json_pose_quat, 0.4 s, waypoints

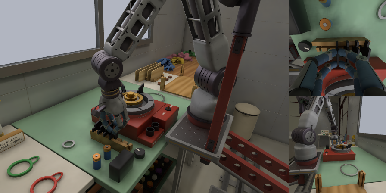R 555 329 72, 1 -17 -98, 100 3 1, 0, tips 18 -8 145, 18 8 145, -18 8 146, -18 -8 146. Base. Camera 182 788 486, 44 -79 -43, -85 -52 6
{"arm": {"position": [0.555, 0.329, 0.072], "rotation": [0.066, 0.696, 0.713, -0.058], "gripper": 0.000, "thumb": [0.018, -0.008, 0.145], "index": [0.018, 0.008, 0.145], "middle": [-0.018, 0.008, 0.146], "ring": [-0.018, -0.008, 0.146]}, "base": [0.000, 0.000, 0.000]}

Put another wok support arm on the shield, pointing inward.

{"arm": {"position": [0.555, 0.329, 0.103], "rotation": [0.066, 0.699, 0.710, -0.058], "gripper": 0.001, "thumb": [0.018, 0.007, 0.138], "index": [0.018, -0.013, 0.134], "middle": [-0.018, -0.015, 0.133], "ring": [-0.018, 0.014, 0.133]}}
